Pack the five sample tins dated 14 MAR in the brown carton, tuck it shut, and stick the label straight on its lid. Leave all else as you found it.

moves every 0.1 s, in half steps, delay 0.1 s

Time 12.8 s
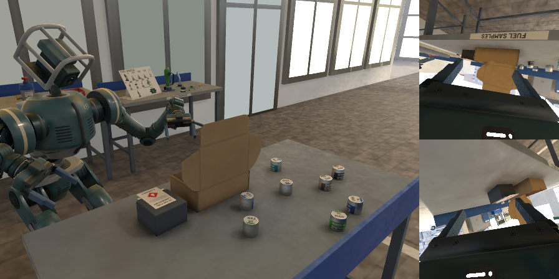C520 R393621454584555495514488598110e299649457 L468619575519550415598497520110e413646650

hold
R500496500 L500496500
R500486500e500486500 L500486500e500486500
R500474500e499472502 L500474500e498472499
R500462500e499460502 L500462500e500460500
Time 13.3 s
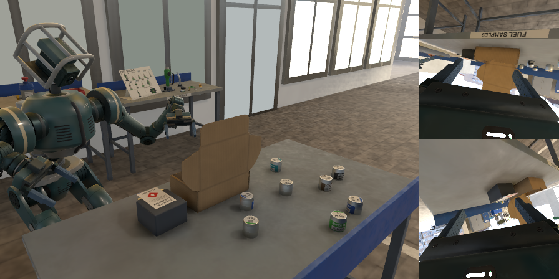C520 R393619454584555495514488598110e300648457 L468617575519550415598497520110e413645650

R500452500e503454495 L500452500e504454501
R500446500e504450491 L500446500e506452502
R500450500e503452492 L500450500e504454501
R500458500e500458500 L500460500e500458500
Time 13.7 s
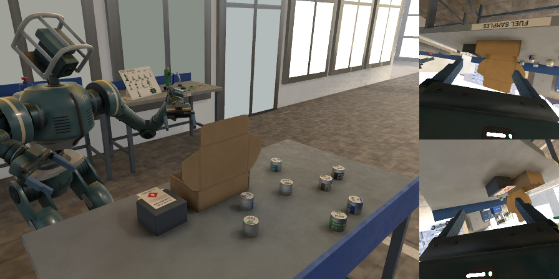C520 R393608454584555495514489598110e300638456 L468607576519550415598497520110e414636650

R500458500e500458500 L500458500e500458500
R500460500e500460503 L500460500e498460499
R500460500e500460503 L500460500e498458499
R500458500e499458502 L500458500e500458500
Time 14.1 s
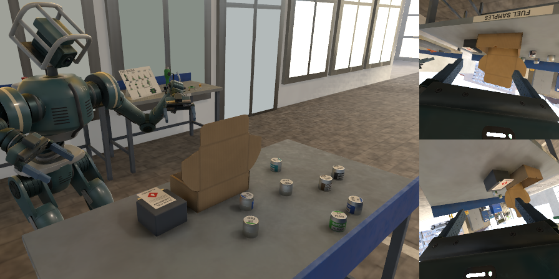C520 R393599454584555495514489598110e300629456 L468598575519550415598497520110e414627650

R500456500e500456500 L500454500e502456501
R500458500e500458500 L500458500e500458500
R500458500e500458500 L500460500e500458500
R500460500e499460502 L500462500e498460499
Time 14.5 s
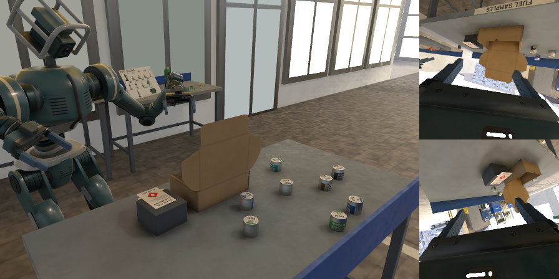C520 R393590454584555495514489598110e300620456 L468589576519550415598497520110e414617650

R500464500e497462508 L500464500e496462499
R500476500e494470513 L500474500e491468499
R500488500e496484509 L500488500e494484498
hold
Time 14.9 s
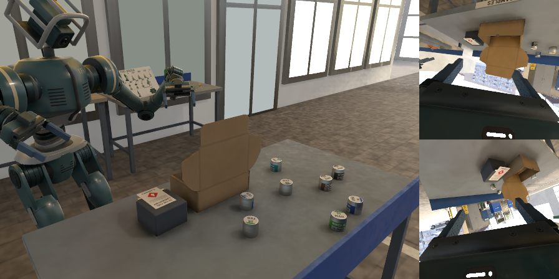C520 R393584454584555495514488598110e300612457 L468582576519550415598497520110e413610650

hold
hold
hold
hold
L498498499
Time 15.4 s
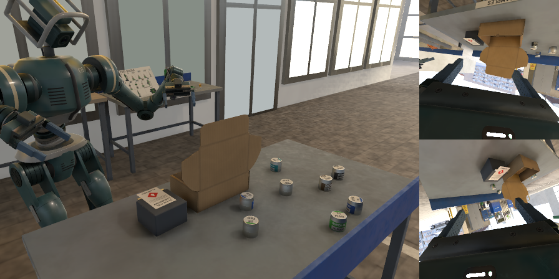C520 R393584454584555495514488598110e299612457 L468582575519550415598498520110e413609650

L496492495497502500500
L494486488492502501500e502496504
L491478481486504502500e501494508
L486470475482506504500e501492508
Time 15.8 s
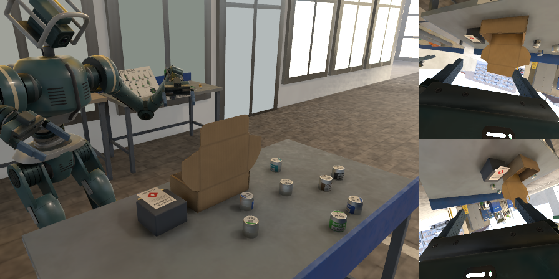C520 R393584454584555495514488598110e299612457 L467580574517546413598499519110e413609650

L484460471477506505500e501490508
L479450468473506508500e502488511
L473442466470508511500e504486512
L471434465465510515500e504484512
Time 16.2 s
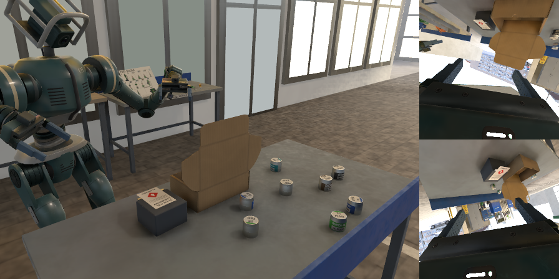C520 R393584454584555495514489598110e299612457 L463571567511531406599507514110e414607652

L471426468461510521500e504484515
L471424472457508526500e503482517
L475418477456508530500e503480517
L479414481455506536500e504478515
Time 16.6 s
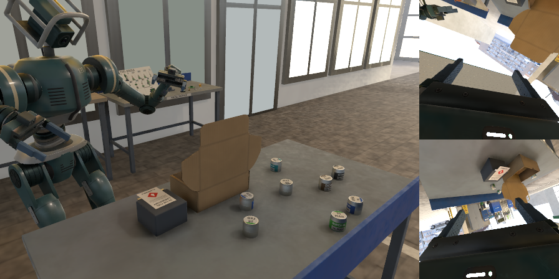C520 R393584454584555495514488598110e299612457 L457556561502504400597525503110e415603655

L489414487453506545500e506476516
L502420494455504554500e504474518
L517428500456502559500e504472518
L534438504458498566500e504470518
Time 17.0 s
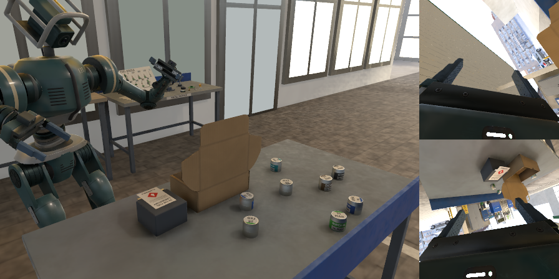C520 R393584454584555495514489598110e299612457 L456538558503472404582555486110e416597659

L551456507462494571500e506472516
L565476509467492577500e505472513
L574502510471488582500e503468517
L582528512476484586500e503464517
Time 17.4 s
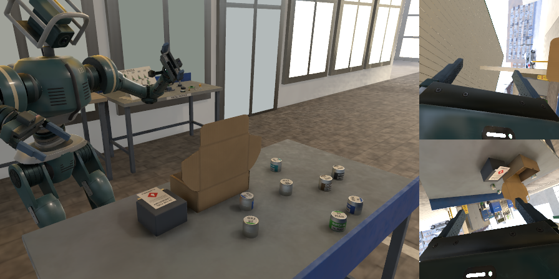C520 R393584454584555495514488598110e299612457 L467530560527455415544584470110e417591663

L585560511484480589500e504462518
L580590512490476591500
L568614519496472593500e504464515
L550632526502470590500e504464512
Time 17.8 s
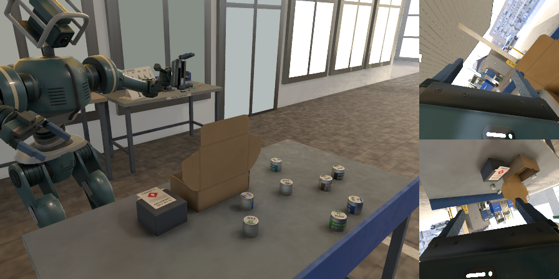C520 R393584454584555495514488598110e299612457 L484545562563476426490592462110e418583666

L531650532509468587500e504462512
L510652541514466584500e504466508
L499636550512464580500e507474505
L492612556507464573500e506492499
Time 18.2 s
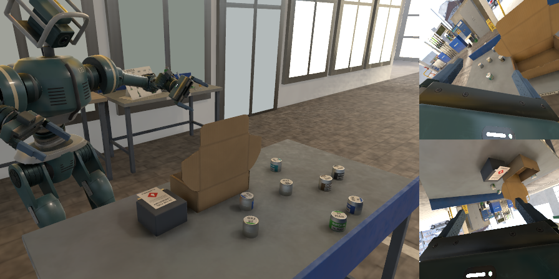C520 R393584454584555495514489598110e299612457 L489575570578527444445573459110e419576669

L490584552499462568500e509512491
L483564544495464563500e510528483
L474554533496468558500e513528482
L465546525498476555500e513526482
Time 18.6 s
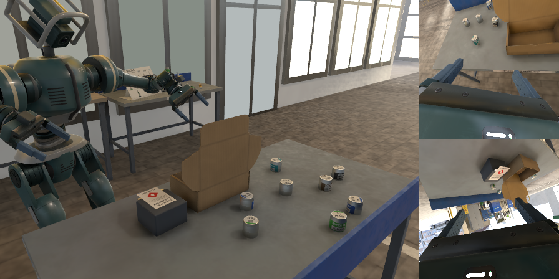C520 R393584454584555495514488598110e299612457 L487592580568563463430541442110e420578667

L460538518500480549500e513522482
L456530513500484544500e511522481
L456524510501490540500e510518483
L460516508503494534500e510514485
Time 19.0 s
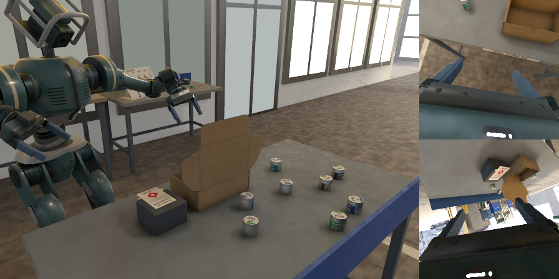C520 R393584454584555495514489598110e299612457 L478600583547583470429516431110e423583663

L465512507504494530500e510512485
L470508504503496524500e509510487
L476506503503498517500e506508492
L483502503502500511500
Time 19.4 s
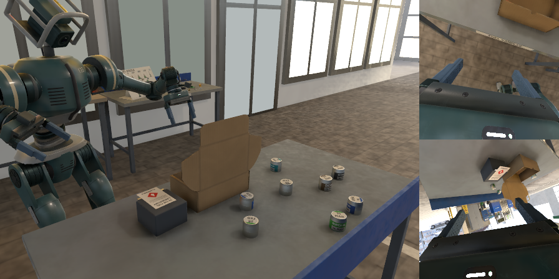C520 R393584454584555495514488598110e299612457 L471603585530591473430502429110e424586660

L492500501500500507500
L497500500
hold
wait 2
R502498504501498498500
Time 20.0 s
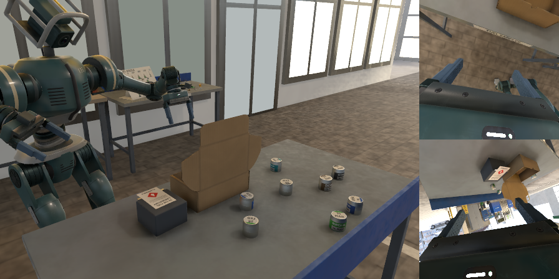C520 R393584454584555495514488598110e299612457 L469603585526593473430500429110e425586660

R506496512502494497500
R509494521505490493500e497498500
R514490529507486493500e495496497
R515484538510480490500e495494497
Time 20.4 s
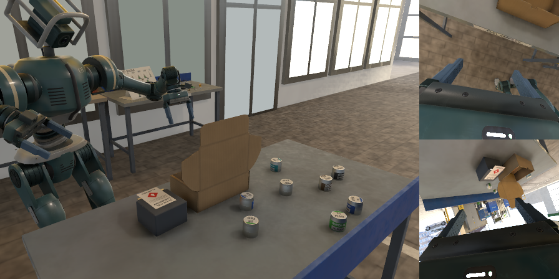C520 R394583457586552500508486599110e300612457 L469603585526593473430500429110e425586660

R518478544512478486500e496496495
R516476550514476483500e497498498
R516468558519472479500e497498498
R513460561523472477500e497496498
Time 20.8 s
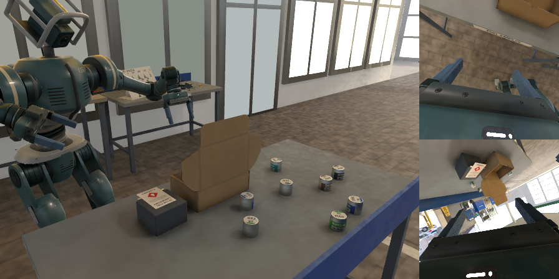C520 R398578467589542520489477597110e299611456 L469603585526593473430500429110e425586660

R509452563527472475500e498496499
R504444560533472474500e498494496
R502434553538472473500e496494495
R499428543544476472500e496492495
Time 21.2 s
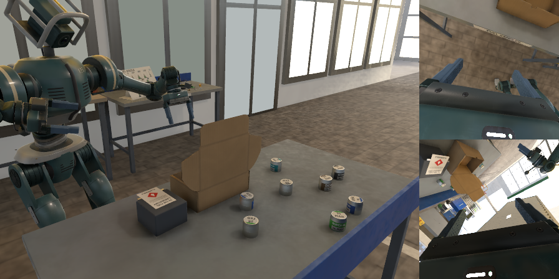C520 R399567480587518545465461585110e298610455 L469603585526593473430500429110e425586660

R497422532548478473500e495494497
R496420517553484474500e496494495
R498418496558488477500e496494495
R500422476563494481500e496494495
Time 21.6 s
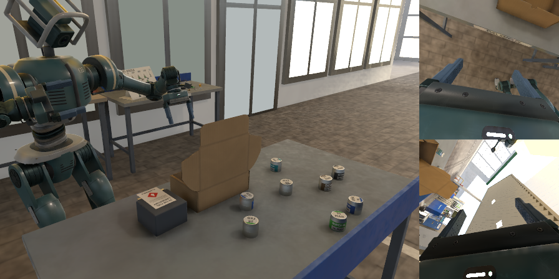C520 R399550485580483557445443561110e297608454 L469603585526593473430500429110e425586660

R506430453569500485500e495492497
R516446433572504492500e495492494
R523466416572510499500e496492495
R532492403573514508500e495492497
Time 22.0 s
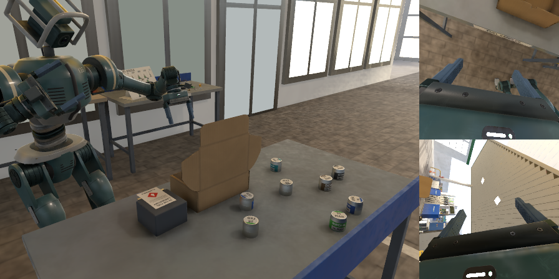C520 R401537474578451540439426527110e296606452 L469603585526593473430500429110e425586660

R540520396573518518500e493492495
R545548395572520526500e495492494
R547576399571520535500e495490494
R545606409568520543500e495488494
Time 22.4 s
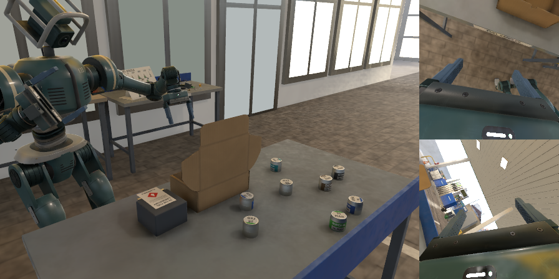C520 R410543452588452501452413490110e295604451 L469603585526593473430500429110e425586660

R539632427563518552500e495490494
R529650445561514556500e496490492
R515658464559510562500e497486490
R499656480561510563500e498484489
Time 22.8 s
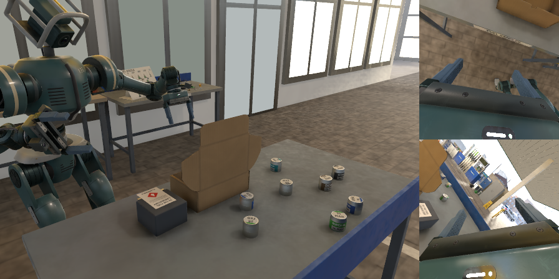C520 R417571438597493477483413453110e294602450 L469603585526593473430500429110e425586660

R485636494560510560500e503482485
R472604498561514553500
R462572498558520546500
R457548499554526541500
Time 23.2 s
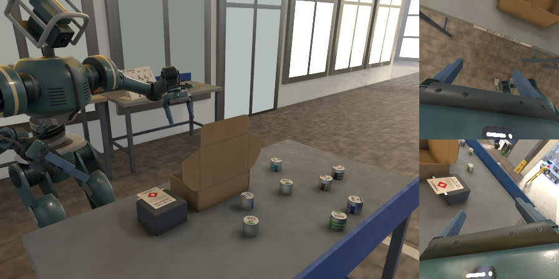C520 R414597436588543478508441420110e294598447 L469603585526593473430500429110e425586660

R454530499549528535500
R451520500543530533500
R448512500539528532500
R449508503532526530500
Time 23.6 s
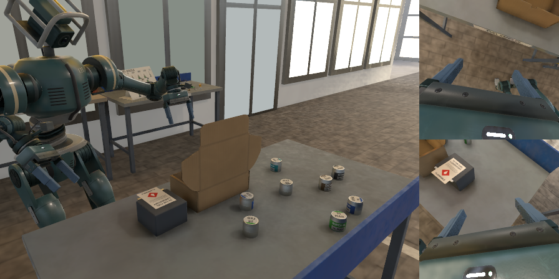C520 R404603436569570482501474403110e297594443 L469603585526593473430500429110e425586660

R450504504528526527500
R452500505524524525500
R455496505520520524500
R460496504515518520500
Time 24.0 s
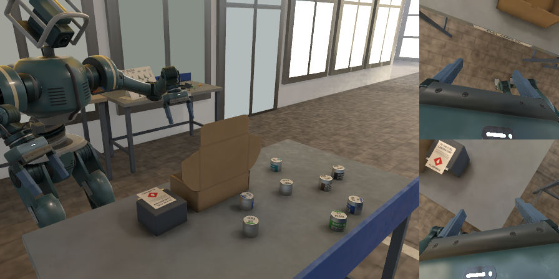C520 R394604437551585487486493401110e298589440 L469603585526593473430500429110e425586660

R467496506512516518500
R472496505510512514500
R478498504507508510500
R484498501505506506500
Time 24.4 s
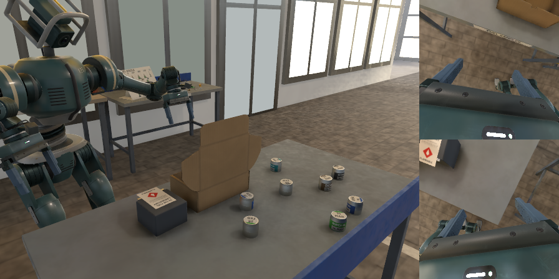C520 R387603438539592490477499403110e298586439 L469603585526593473430500429110e425586660

R492498501502504504500
hold
hold
hold
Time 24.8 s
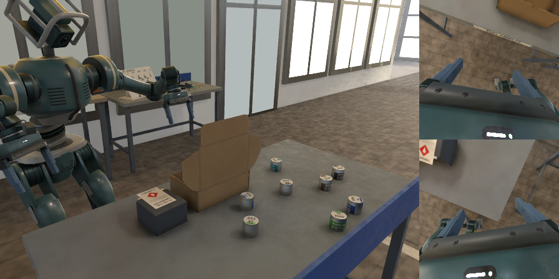C520 R385603439536593490474500403110e298585438 L469603585526593473430500429110e425586660

B501501499
B502503497
B504507495
B506510492
B508513489
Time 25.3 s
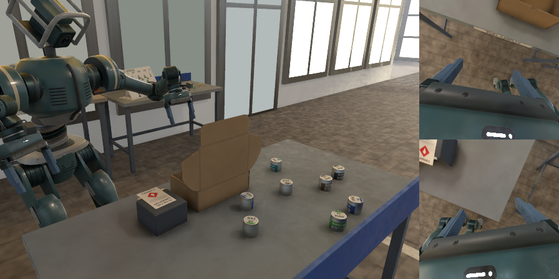C520 R386603439536593490473500404110e299585439 L471603584526593473429500430110e427586660

B510516487
B512519485
B514522482
B516525479
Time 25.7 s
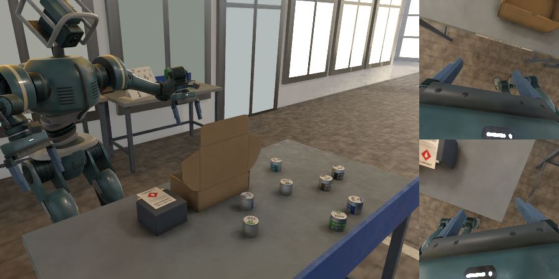C520 R388603441536593488470500405110e301585444 L479603583525593472426500433110e437586660

B517527478
B518529476
B520531474
B521533473
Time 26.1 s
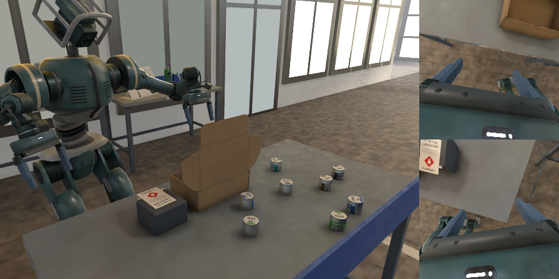C520 R392603444535593486463500407110e305585453 L493603580523593470422500438110e455586659

B523535471
B523536470
B524537469
B525538468
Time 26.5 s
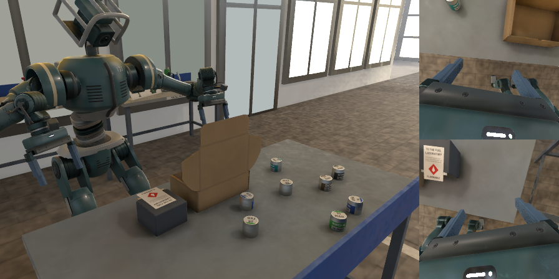C520 R398603448534593483455500411110e312585464 L510603574520593468417500445110e479586657

B526539468
B526540467
B526540467
B526540467
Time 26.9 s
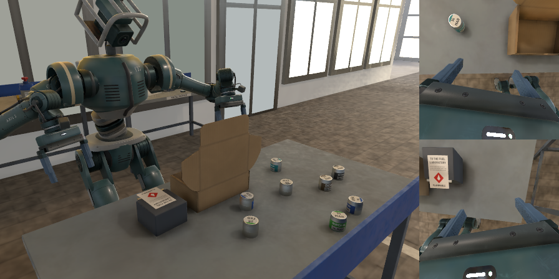C520 R404603452532593480447500415110e320585476 L528603566517593467412500453110e505586652

B526539467
B525539467
B525538468
B524536470
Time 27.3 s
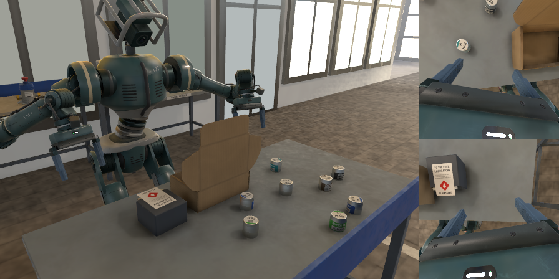C520 R411603454530593477439500421110e330585487 L545603557514593465407500462110e531586644

B523535471
B521534472
B521533473
R500500500 B520531474
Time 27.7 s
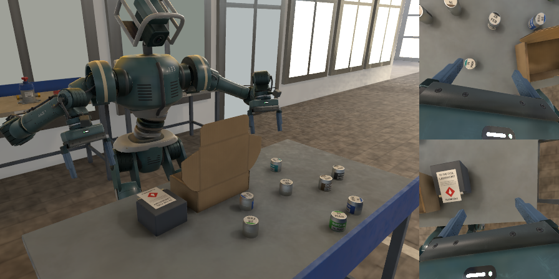C520 R417603456528593474432500426110e339585496 L560603547511593464405500470110e553586635

B518528477
B516525479
B514523481
B513521483
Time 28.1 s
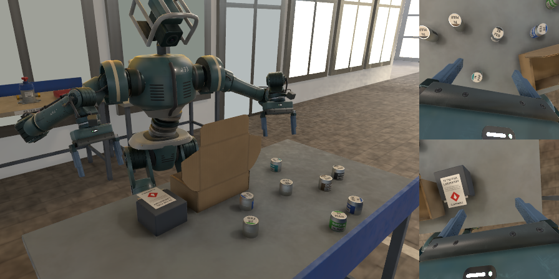C520 R422603458526593472427500431110e347585502 L571603538508593463403500477110e571586626

B512518485
B510515488
B507512490
B505509492
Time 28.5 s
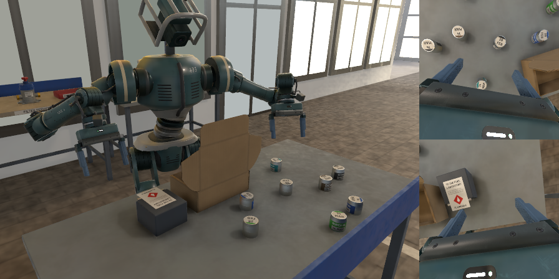C520 R426603458525593471425500434110e353585506 L577603532507593463402500481110e582586619

B503505495
hold
hold
hold
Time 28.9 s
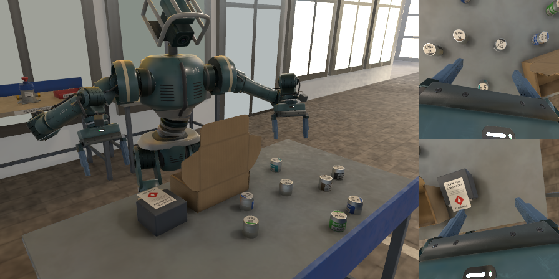C520 R426603458524593471424500435110e355585508 L579603530506593463402500482110e585586617

hold
hold
L520512475500496500462
L543522447498492499500
L559532427497490498500
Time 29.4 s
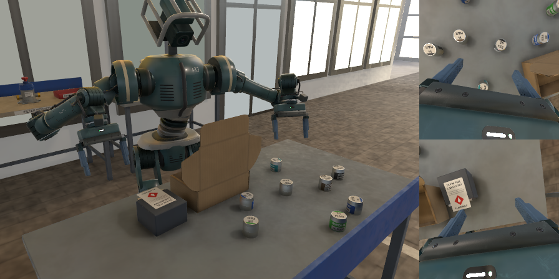C520 R426603458524593471424500435110e355585508 L580604529507593463402500481109e585587616

L565536419497486498500
L567538415494482498500
L568540414492480497500
L568540414493476495500
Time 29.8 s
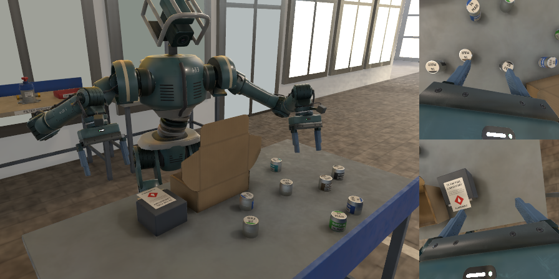C520 R426603458524593471424500435110e355585508 L593611513511592462404500471073e584592602

L568536414495472497500
L571534413497472498500
L573534414497472498500
L572536416497472498500
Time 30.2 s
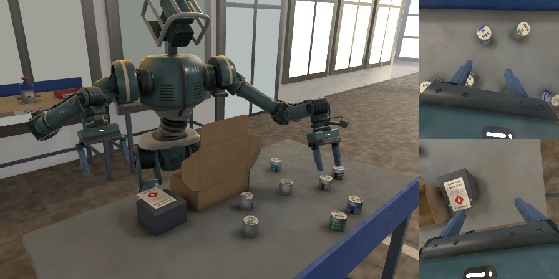C520 R426603458524593471424500435110e355585508 L608619494520590462411500454072e580595584

L569538416498472496500
L562538426498476496500
L549534441498482496500
L529522466
